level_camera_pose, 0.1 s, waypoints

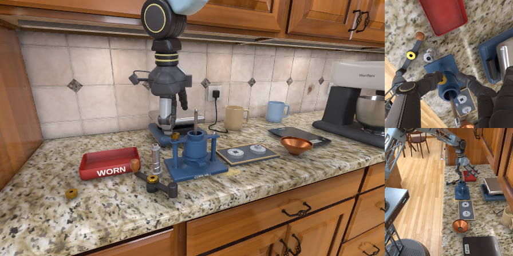R -64 172 542, 0 99 16, 8 -16 98, 31, tips 0 -26 175, 30 124 157, 0 28 178, -30 125 157. Camera 1234, 0 31 95, 100 -2 0
R484543386500599516508484598031t500500500i500500500m500500500r500500500

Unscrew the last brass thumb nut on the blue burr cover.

R487544384501599515508485599037t500494502
